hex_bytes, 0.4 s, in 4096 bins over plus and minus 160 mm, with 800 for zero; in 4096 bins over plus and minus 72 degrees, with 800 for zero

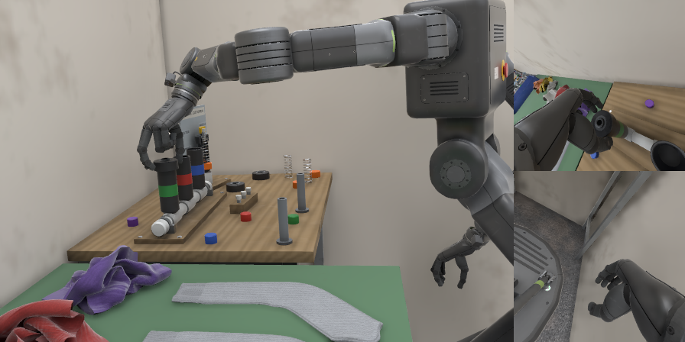R 533 703 1581, 0 100 0, -86 0 51, 40, tips 15 20 124, 21 74 126, 4 75 125, -12 75 122, -28 77 109. L -219 216 1224, 0 100 1, 77 -1 64, 58, tips 15 -10 124, 24 -83 125, 6 -83 126, -10 -40 66, -21 -39 60. Base. Camera 1180, -1 20 98, 100 6 0

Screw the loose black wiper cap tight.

8008008008008008009618008008008008008008008008008008008008008008007F38068048058003F1647800800800800800800800800800800800800800800800800800800
